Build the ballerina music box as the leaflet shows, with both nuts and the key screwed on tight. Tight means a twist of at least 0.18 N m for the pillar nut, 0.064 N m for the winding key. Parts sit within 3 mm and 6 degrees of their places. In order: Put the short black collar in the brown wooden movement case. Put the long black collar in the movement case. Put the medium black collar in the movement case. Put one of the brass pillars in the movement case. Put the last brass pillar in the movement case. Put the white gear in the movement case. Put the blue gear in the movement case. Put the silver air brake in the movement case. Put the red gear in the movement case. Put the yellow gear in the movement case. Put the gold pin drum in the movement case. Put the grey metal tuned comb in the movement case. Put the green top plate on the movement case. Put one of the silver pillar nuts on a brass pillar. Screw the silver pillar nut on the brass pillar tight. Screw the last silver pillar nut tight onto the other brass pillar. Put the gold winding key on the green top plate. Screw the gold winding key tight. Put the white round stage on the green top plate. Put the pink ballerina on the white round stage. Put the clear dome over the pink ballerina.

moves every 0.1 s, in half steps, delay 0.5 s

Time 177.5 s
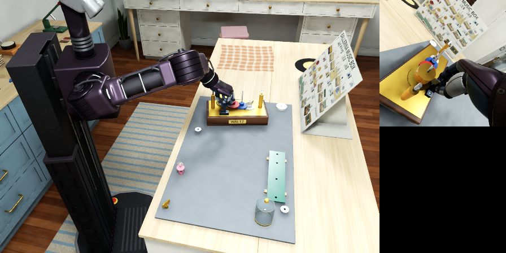C540 R526674501502600501600498497009t512529604i520550605m506550605r491535547l482535543e489600443

Rt500497500i500503500m500503500r500499500
Rt500494500i500506500m500506500r500499501l500500501
Rt500482499i500518499m500519499r500499503l500499503
Rt500473500i500525500m500523500
Ri500521500m500521500r500500505l501498504
Rt500488500r500500504l500500503
Rr500500503
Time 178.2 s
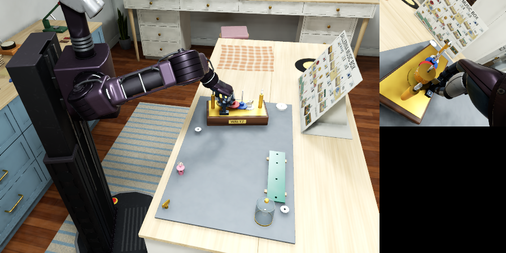C540 R526674501502600501600498497015t512526605i520553606m505553606r491535547l482535543e489600443

Rr500500502l500500501
Rr500500502
R498496500l501500501
R502482494
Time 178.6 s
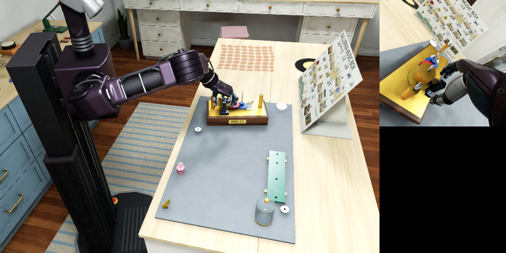C540 R526674501502600501600498497066t512500605i520578606m505578606r492534552l482533547e489600443

R510474479498502500500l500500501
R524492450500506500500
R538514423500508500500e499510428
R547526407500508500500e498518422
R547528405500506502500e496524421
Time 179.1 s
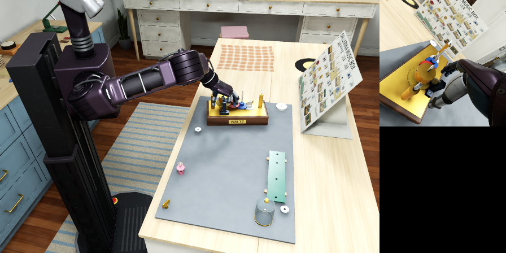C540 R526673501502600501600498497070t512498605i520580606m505580606r492534555l482534549e489599442

R547528405500506502500e496542415
R547528405498508500500e494548419
R547528403498508500500
R547528405500508500500e489550435
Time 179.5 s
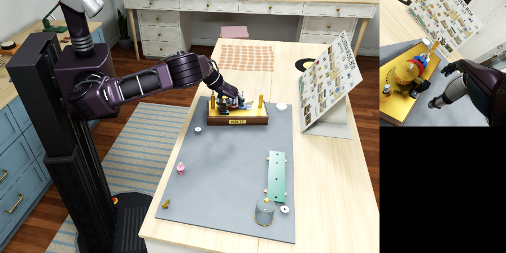C540 R533673488502600501600498493070t512498605i520580606m505580606r492534555l482533549e488599431

R547528405500508500500e488550443
R545528403500508500500
R545526405498508500500
R545526407498508500500
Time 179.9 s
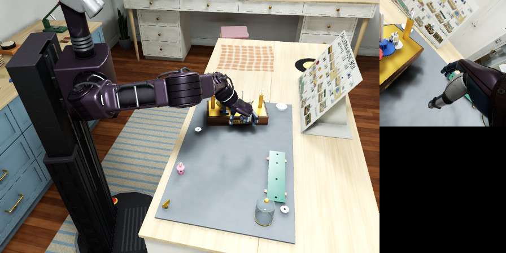C540 R543678468501600500599499488070t512498605i520580606m505580606r492534555l482533549e487606417

R540526415500508500500
R534522426500506500500e500528496
R524516444
R513510467498504498500
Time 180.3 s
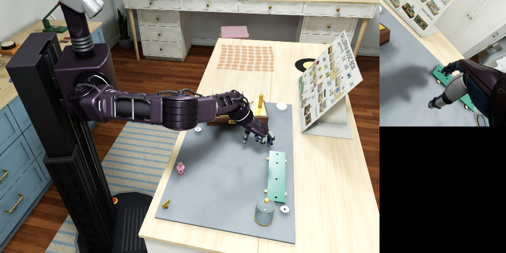C540 R554684447500600501598500483070t512498605i520580606m505580606r492534555l482533549e484614407

R501506486
hold
R494500504500500500500
hold
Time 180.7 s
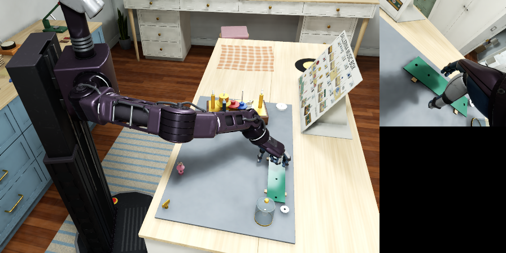C540 R563689430499600501598501478070t512498605i520580606m505580606r492534555l482533549e484618404

hold
R492500503
hold
hold
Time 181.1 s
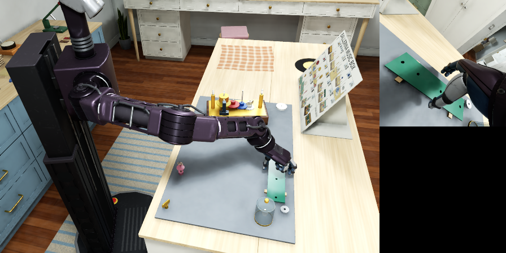C540 R565690426500600500597500477070t512498605i520580606m505580606r492534555l482533549e484619404

hold
hold
hold
hold
hold
R494500504
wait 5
R494514502
R494528502
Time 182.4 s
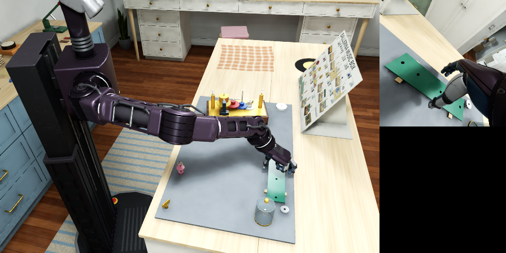C540 R565689426500600500597500477070t512498605i520580606m505580606r492534555l482533549e484619404

R492534503
R492528503
R492516503
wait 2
Rt501503500i500497500m500496500l501499501
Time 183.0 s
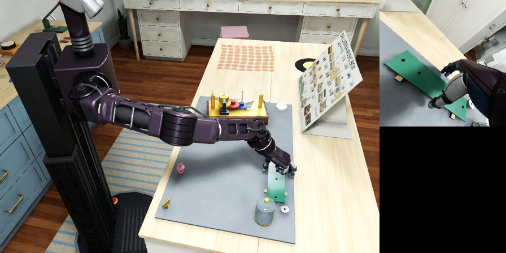C540 R565694426500600500597500477070t512498605i520580606m505580606r492534555l482533549e484621405

hold
Ri500497500m500496500
Rt500503500i500497500m500496500
Ri500497500m500495500
Rt500503500i500497500m500495500
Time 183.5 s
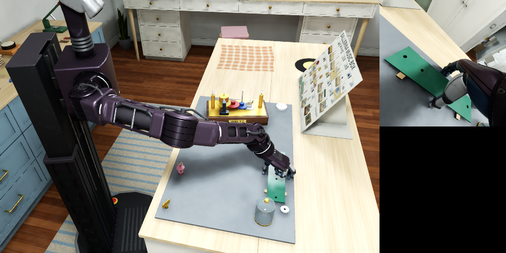C540 R565696426500600500597500477068t512499605i520579606m505580606r492534555l482533550e484623405

Ri500496500m500495500
Rt500503500m500500499
Ri500496500
Rt500498500i500496500
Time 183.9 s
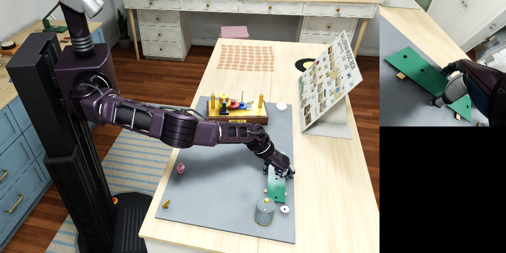C540 R565696426500600500597500477059t513503605i520575606m505574606r492534555l482533550e484623405

Rt500500499i499500500m500499500
Rt500507500i499498500m500495500r500500499l500500499
Rt500514500i499495500m500493500r500500497l500500498
Rt501515499i500493499m500493499l501500498
Rt501515499i500492499m500492499l501500498
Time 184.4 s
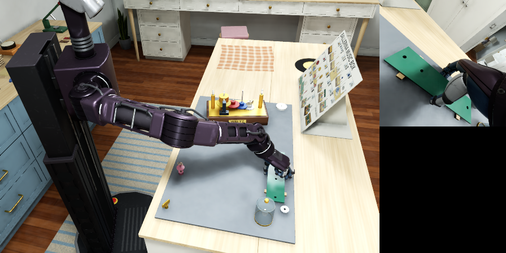C540 R565696426500600500597500477056t513504605i520571606m505573605r492534555l482533550e484623405

Ri500492499m500491499r500500498l501500498
Rr500500498l500500498
Rr500500498l500500498
hold
Rr500500498l500500498
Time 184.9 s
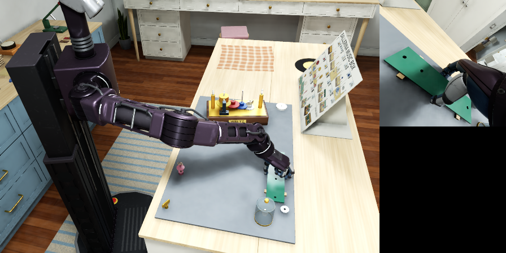C540 R565696426500600500597500477052t513506605i520570605m506570605r492534552l483533547e484623405

R492490503
R492468505
R489456517500492500500r500501498l500501499
R483458539500478500500
R478466554500468500500e502484504
R475472562500464500500
R475472566500462500500
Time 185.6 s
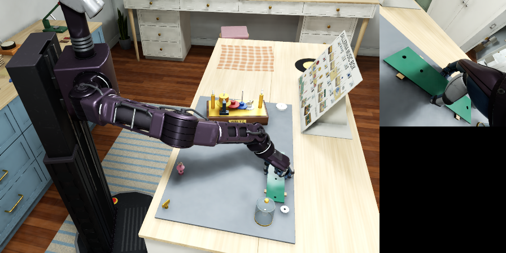C540 R565695426500600500597500477052t513506605i520570605m506570605r492533549l482533545e484621405

R475472568500462502500r500501499l500501499
R475474568500462502500
R473474568500462500500
R473472568500462500500
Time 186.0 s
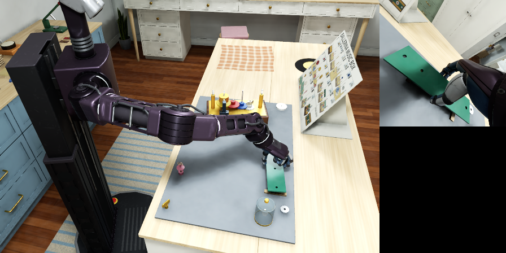C540 R563687434500600500600500493052t513506605i520570605m506570606r492534548l482534544e483616404

R473474566500462500500
R475474566500462500500e509502517
R475474566500462500500e509500519
R475472568500462500500
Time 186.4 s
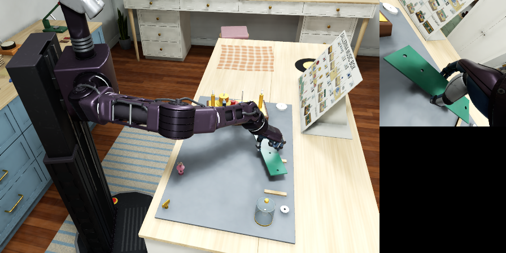C540 R559681448499600500598501521052t513506605i520570605m506570606r492535547l482535543e483614405

R475472566500462500500
R475472566500462500500
R475474566500462500500
R475476568500462500500
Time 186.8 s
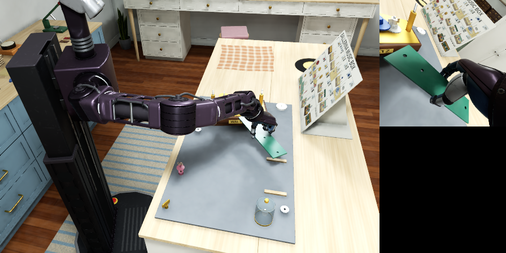C540 R555675461500600500588500547052t513506605i520570605m506570606r492535547l482535543e485611408

R475474568500462500500
R475476566500462500500
R475476566500462500500e513516541
R477478566500462500500e512514549
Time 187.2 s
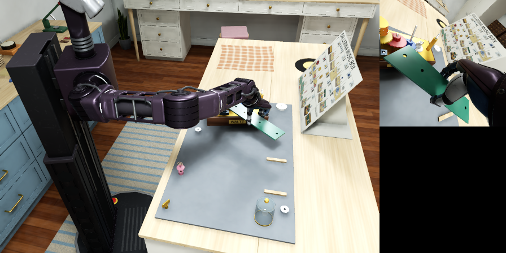C540 R551669474500600500572500569052t513506605i520570605m506570605r492535547l482535543e487612414

R477480566500464500500e512514553
R475482566500464500500
R475482564500462498500
R475486562500462498500
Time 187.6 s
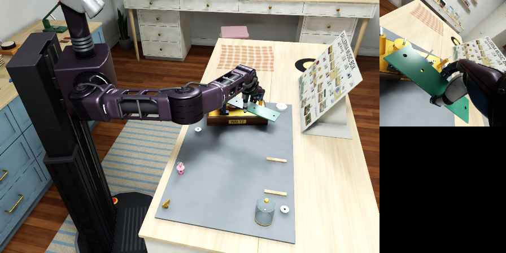C540 R547664488500600500551500586052t513506605i520570605m506570605r492535547l482535543e490614422

R478490556500466500500
R483500545500474500500
R488518525
R491524509
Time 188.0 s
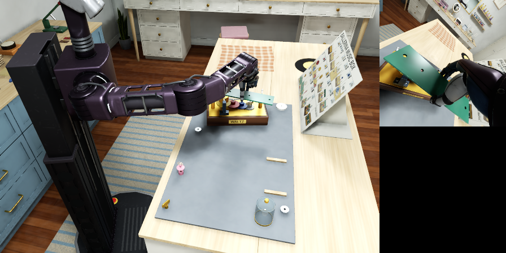C540 R543660501500600500526500597052t513506605i520570605m506570605r492535547l482535543e492615433

R494514500500500500500
hold
hold
hold
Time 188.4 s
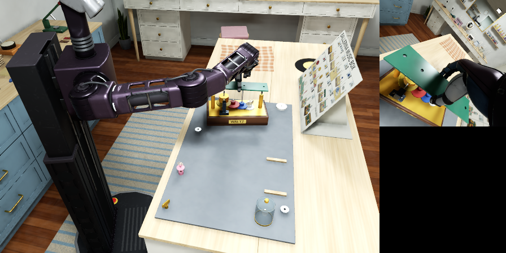C540 R540659512500600500504500600052t513506605i520570605m506570606r492535547l482535543e493618444

hold
hold
hold
R494500502498500496500
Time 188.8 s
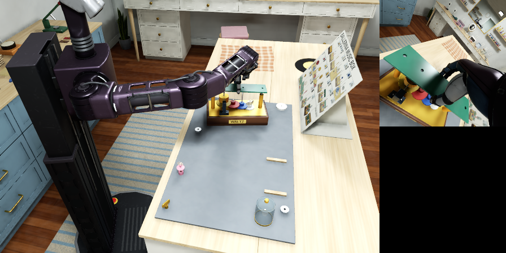C540 R540662512500600500503500600052t513506605i520570605m506570605r492535547l482535543e493619444

R492502501497500488500
R492506501497500486500
R492508501
R494510502
R494512502e500510498
R494512500e502506500
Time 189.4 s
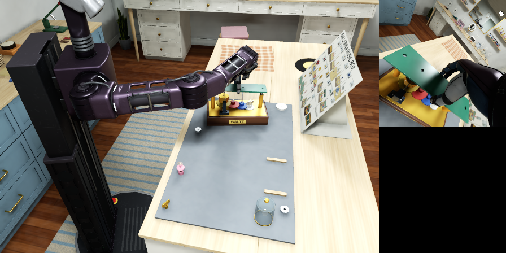C540 R540662512503600499504500600052t513506605i520570605m506570606r492535547l482535543e493618442

R494512500
R496512502
R496512502
R494512502
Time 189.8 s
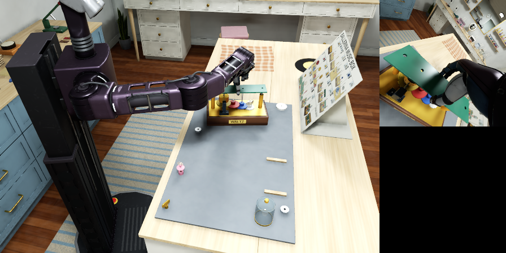C540 R540664512507600499503501600052t513506605i520570605m506570606r492535547l482535543e493619441

R494512502
R494512502
R494510502
R494508502
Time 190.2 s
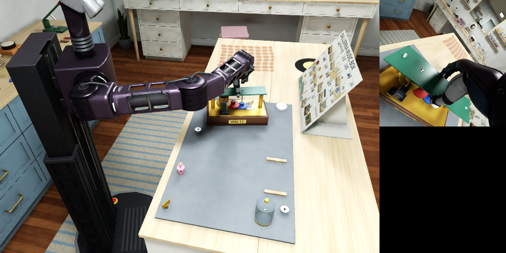C540 R540667512506600499503501600052t513506605i520570605m506570606r492535547l482535543e493620441

hold
hold
Rt501509500i499496500m500495499r500501500
Rt500501500i500499500m500499500r500501500
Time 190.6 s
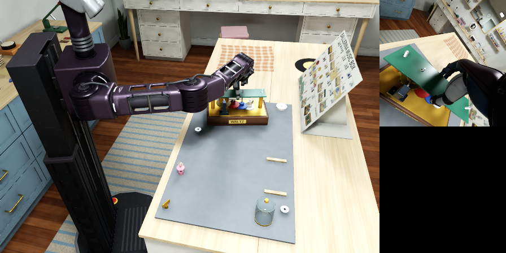C540 R540669512506600499503501600052t513506605i520570605m506570606r492535547l482535543e493621441

Rt500498500i500502500m500502500r500499500
Rt500496500i500504500m500504500r500499500
Rt500494500i500508500m500508500r500499501l500500501
Rt500496500r500500503l500499503
R496500502t500499500r499501505l501498503
Rt500501500i500501500r500499505l501499504
Rr500500503l500500503
Rr500500502l500500503
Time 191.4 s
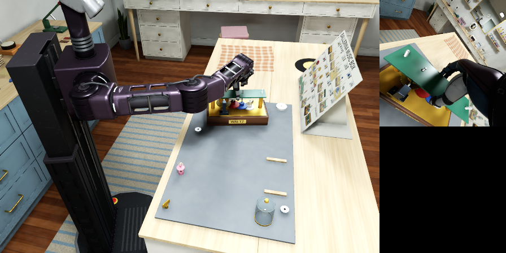C540 R540669512506600499503501600058t513502605i520573605m506573606r492535547l482535543e493621441

R496492502500500502500r500500502l500499502
R496472502502500506500l500500501
R496458500501500508500l500500501
R494456500501500508500r500500501
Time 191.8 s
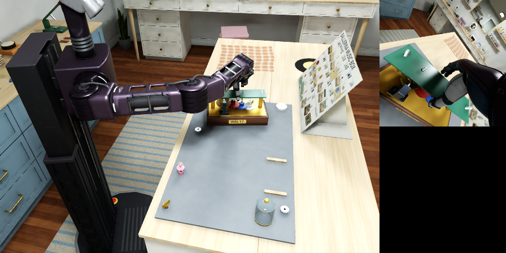C540 R540669512506600499503501600066t513500605i520579605m506579606r492534552l482533547e493621441

R494468502500500506500
R494484504
hold
hold
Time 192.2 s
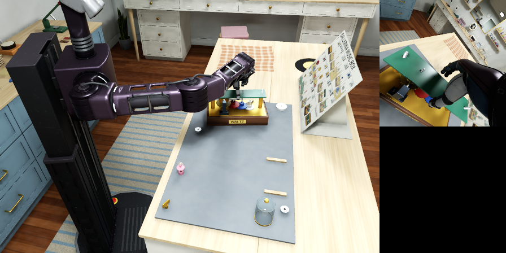C540 R540666512504600500503500600066t513500605i520579605m506579606r492534554l482533549e493620442

hold
hold
hold
Rt500499500i500501500r500499501
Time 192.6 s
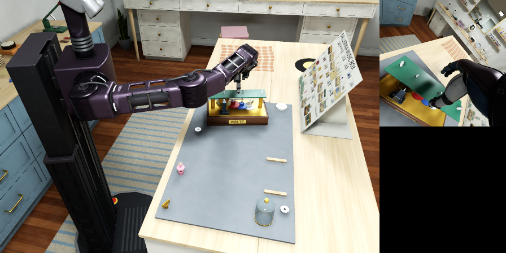C540 R540660512500600500503500600066t513500605i520579605m506579606r492534555l482533550e493618443

Rt500496500i499505500m499503500r500498510l501499503
Rt500493499i498505500m498507500r498508532l501500520
Rt500491499i498508499m498509500r497532544l498518538
Ri499506499m499508500r496554533l492547534
Rr499547513l493549516
Rr501522501l496535497
Rr501510499l501513495
R494500500500500500500t500507501i500496501m500495499r501497499l501494502
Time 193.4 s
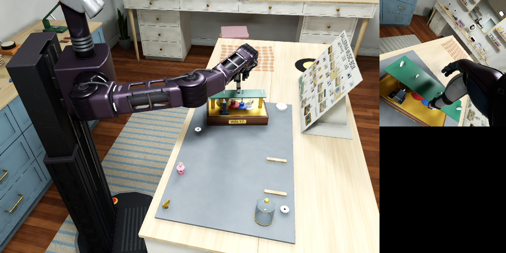C540 R540660512500600500503500600077t513495604i519584605m504583606r491535579l483531564e493618443

R482498493500494500500t500516501i500488501m500488499r500490499l501489503
R467496485500486500500t500515501i500487501m500489500l500488502
R448494474500478500500t500512500i500489500m500487500r500488500l500496500e501498456
R436492467500472500500t500511500i500489500m500488500r500488500e496494444
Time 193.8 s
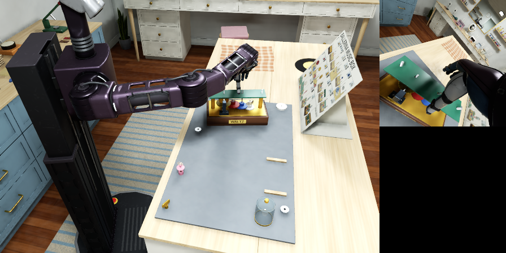C540 R540660512500600500503500600081t513490603i518589604m504590606r489586603l476583589e493618443

R427494460500468500500t500506500i500489500m500488500r500489500l500498499
R421500460500464500500t500504500i500496500m500495500r500495500l500496500
R421506460500464500500t500499500m499500500r500497500
R421512460498464502500t500505500i500498500m499500500r500499500
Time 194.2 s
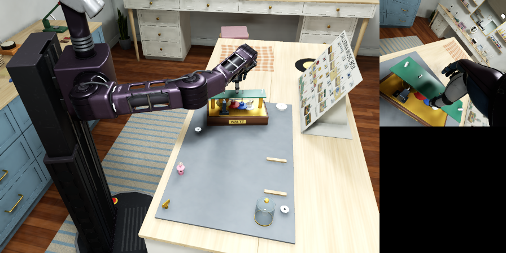C540 R536659510500600500497500600060t513505605i518576606m504578605r489577602l477569593e493617438

R419514460498464502500t500502500m500498500
R419518458500462502500t500504500e488516451
R427530462500464502500t500500499
R438546469500470502500t500499500m500499500
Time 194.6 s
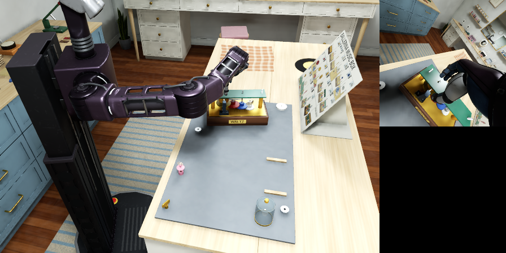C540 R521658501501600501473500596042t513512605i518566606m504566605r489566602l477567592e491617425

R457572481498480502500t500499500
R479592492498492500500
R490596499e495550492
R496588502e494546496
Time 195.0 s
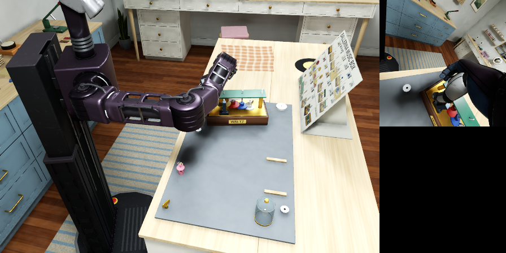C540 R506661492501600501450500586037t513515605i518564606m504565605r489565602l477566592e489620415

R496566502e494536496
R496544502e494522494
R496522504e496514496
R498510504e496508494
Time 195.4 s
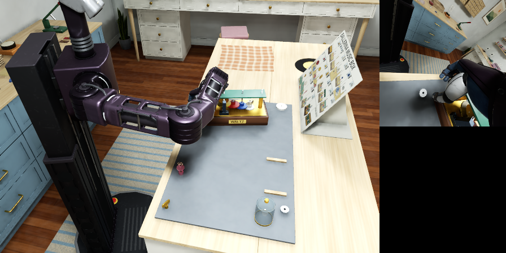C540 R499677489500600500440500580038t513514604i518564606m503564605r489565602l477566592e488629413

R498502502
hold
hold
hold
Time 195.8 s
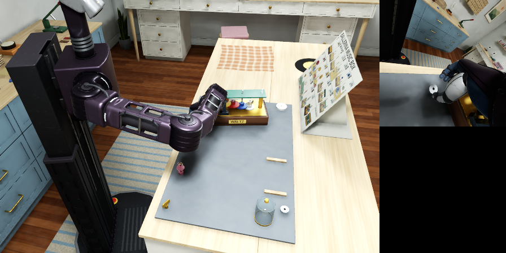C540 R498689488500600500440500580038t513514604i518564606m503564605r489565602l477566592e487634414

hold
hold
R496516502
R496532502
R496538502
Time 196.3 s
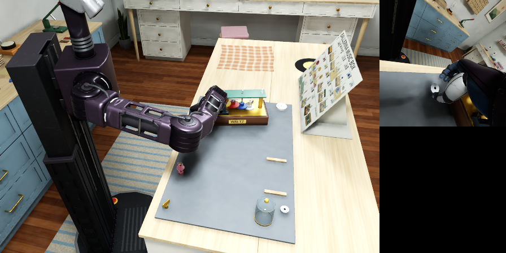C540 R499689488500600500440500580038t513514604i518564606m503564605r489565602l477566592e487634414

R496532502
R498518502
hold
hold
hold
